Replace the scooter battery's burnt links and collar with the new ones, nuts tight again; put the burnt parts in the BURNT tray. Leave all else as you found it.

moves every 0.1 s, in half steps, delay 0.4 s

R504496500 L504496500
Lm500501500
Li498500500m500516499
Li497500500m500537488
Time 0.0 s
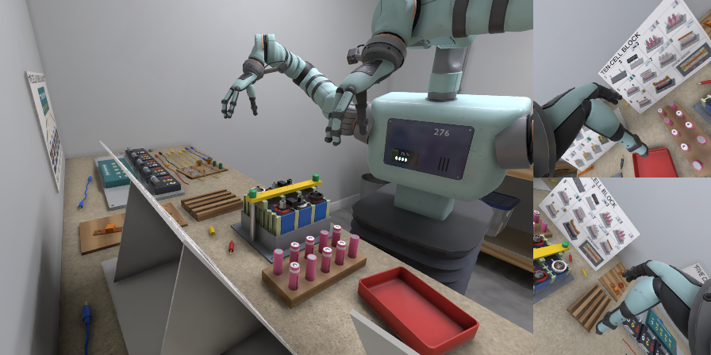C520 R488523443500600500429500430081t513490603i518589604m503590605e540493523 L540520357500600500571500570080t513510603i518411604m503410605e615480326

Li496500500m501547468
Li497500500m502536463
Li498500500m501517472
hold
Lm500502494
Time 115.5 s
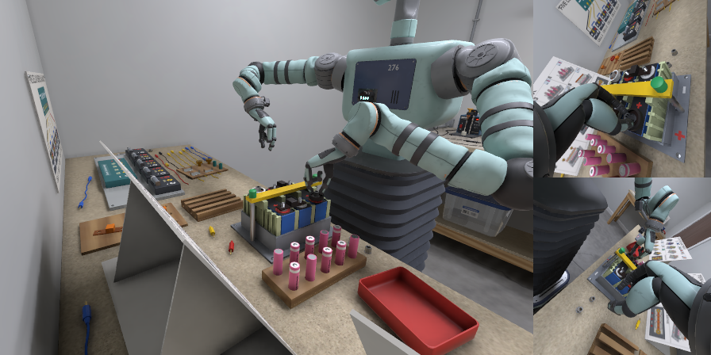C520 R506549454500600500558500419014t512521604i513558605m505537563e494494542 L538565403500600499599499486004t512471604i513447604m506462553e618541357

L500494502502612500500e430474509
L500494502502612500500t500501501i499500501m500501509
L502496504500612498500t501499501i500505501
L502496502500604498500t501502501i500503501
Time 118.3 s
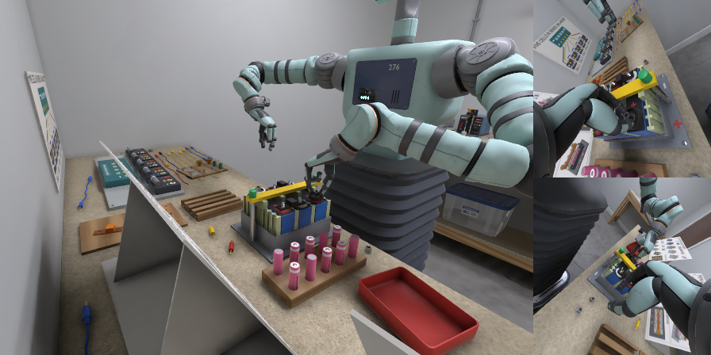C520 R506549453500600500558500419014t512521604i513558605m505537563e494493542 L539565402501600499585499447004t513471604i513445604m506463554e618532351

L500496502500612500500t500498501i500505501
L502494502500604498500t500498500i500501500
L502494502500564498500t501492497i501506498m500499501
Lt501487495i502510496m500500497
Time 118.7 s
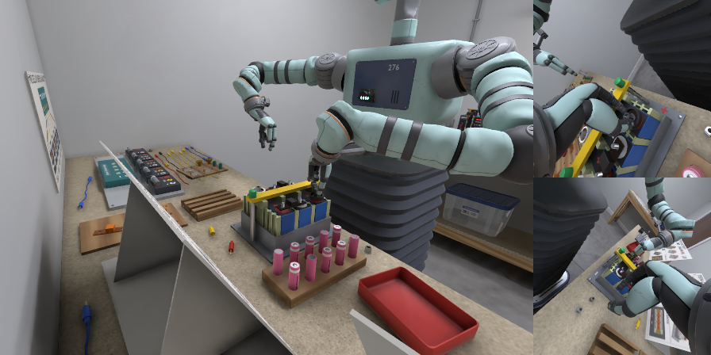C520 R506549454500600500558500419014t512521604i513558605m505537563e494493543 L538565403500600499515499401004t513471604i513445604m506463554e607526350

Lt501486495i502511496
L504496500500494500500t501485495i502512496
L504496500500454500500m500500497e536520489
L504496500500410500500
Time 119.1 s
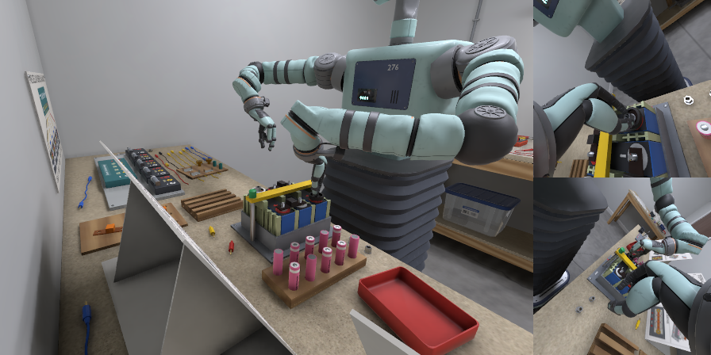C520 R506549454500600500558500419014t512521604i513558605m505537563e494493543 L538564403500600500456500410002t513470604i513448605m505463562e592520355

L504496500500390502500m500500497
L504498500500388502500t503485495m500500497
L504498500500388502500e572522485
L502498500500388502500
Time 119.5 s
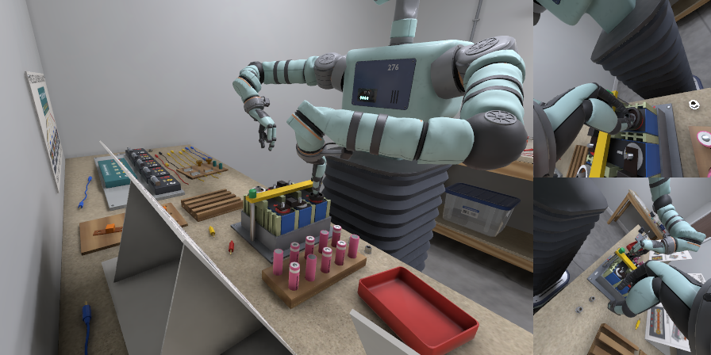C520 R506549454500600500558500419014t512521604i513558605m505537563e494493543 L538564403501600499479499402001t512469604i514449604m505463558e595522354

L502498500500388502500t504486495m500499498e542528506
L502498500500388500500
L502498500500388500500e497548532
L500498500500396502500t502490496i501510497
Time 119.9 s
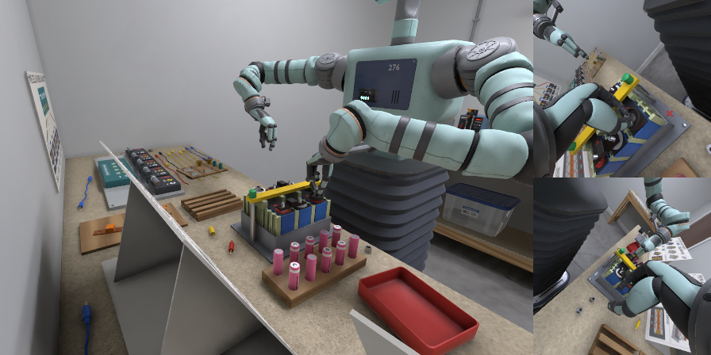C520 R506549454500600500558500419014t512521604i513558605m505537563e494493543 L538564403500600499561499421000t512468604i514448605m505463555e612526349

L500496500498436502500t500496499i500503499
L500496500498488502500t499500500i500499500m500500501
L500498498498546500500t500501500i500498500
L502500498498590498500t500501499i500498500
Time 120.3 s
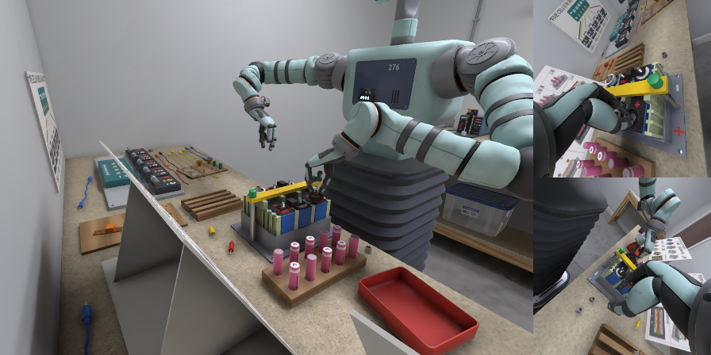C520 R506549454500600500558500419014t512521604i513558605m505537563e494493542 L539564403501600500600499493001t513469604i514448605m505462553e617534353

L502498498500608498500t500501499i500497500e509448464
L500496498502612500500
L500496500502614500500t500501500e468466489
L500496500502614500500
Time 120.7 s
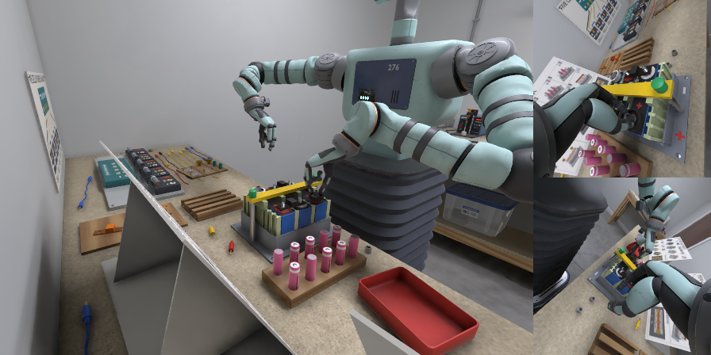C520 R506549454500600500558500419014t512521604i513558605m505537563e494493542 L538564403500600499599499486004t513471605i514447605m505462554e616536354

L500496502502612500500t500504500m500501503
L500496502500612500500t500499501i499500501m500501509
L502496502500614498500t500497501i499505501m500501508e411480531
L502496502500606498500i499508500
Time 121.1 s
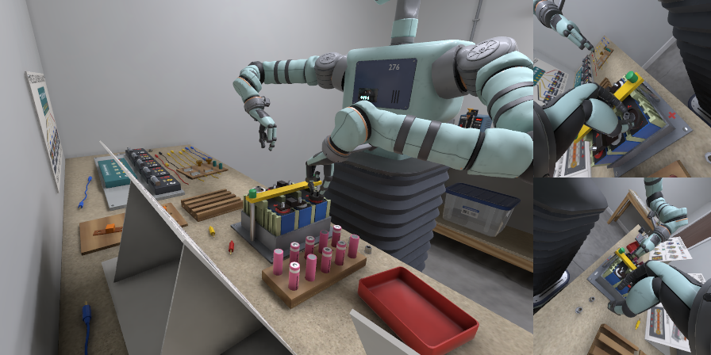C520 R506549453500600500558500419014t512521604i513558605m505537563e494493542 L538564402500600499555499416006t513472604i514444605m505462554e614526348

L502496502500564500500t500496500i500506500
L502496500500522500500t500496499i500503499
L504496500t500490496i501509497m500500498
Lt501484494i502514494m500500497
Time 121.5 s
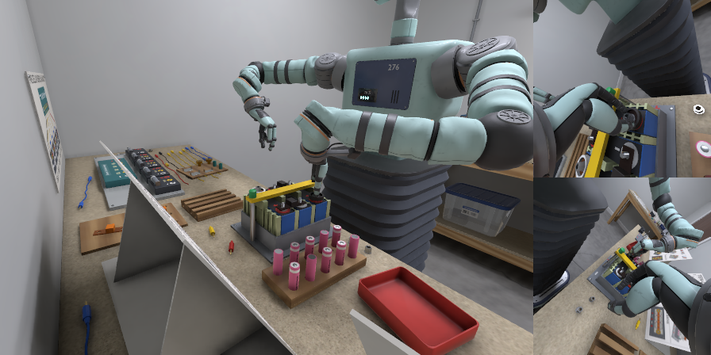C520 R506549454500600500558500419014t512521604i513558605m505537563e494493543 L538564403500600500473499404005t513472605i513446606m505464562e598521352

Lt502483493i503515494
Lm500500497
hold
Lm500500497
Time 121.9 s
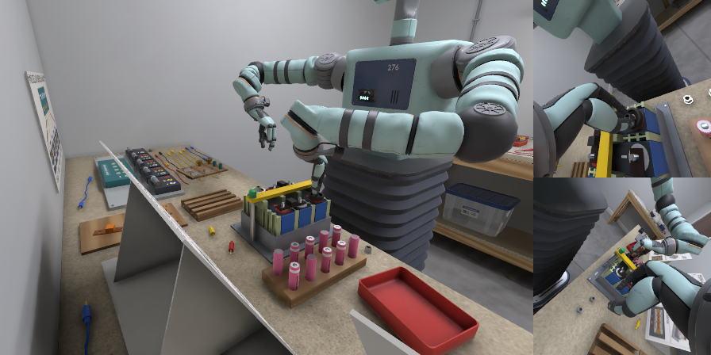C520 R506549454500600500558500419014t512521604i513558605m505537563e494493543 L538564403500600500455500411001t512471605i513449605m505463561e591519355

hold
Lm500500497
hold
hold
L504496502500452500500m500500498
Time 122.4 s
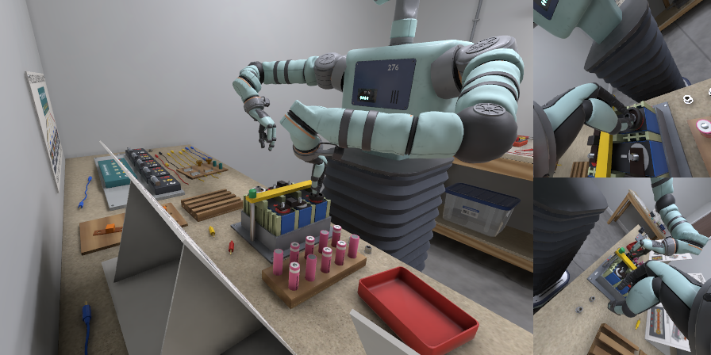C520 R506549454500600500558500419014t512521604i513558605m505537563e494493543 L538564403500600500455500411001t513470604i514450605m505463557e591519355

L504496502500404500500
L506494500500390500500
L506494500500388502500t503483494m500499499
L504496500500386502500e573518483
L502496500500388502500
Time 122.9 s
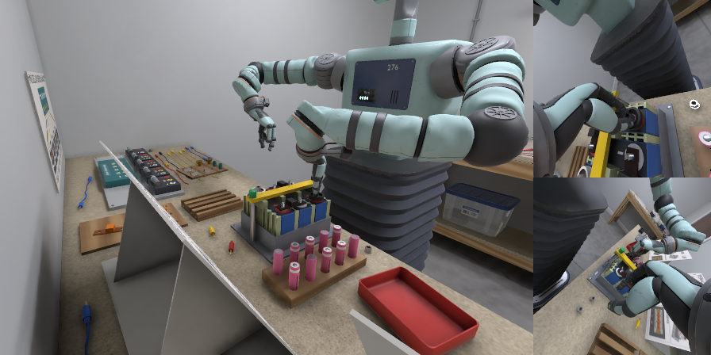C520 R506549454500600500558500419014t512521604i513558605m505537563e494493543 L538564403500600499480499402001t512470604i514450605m505463554e595520354

L502496500500388502500e540526503
L502496502500388502500
L502496502500388502500t505485494
L502496500500396502500t504488496i501512496e477552541
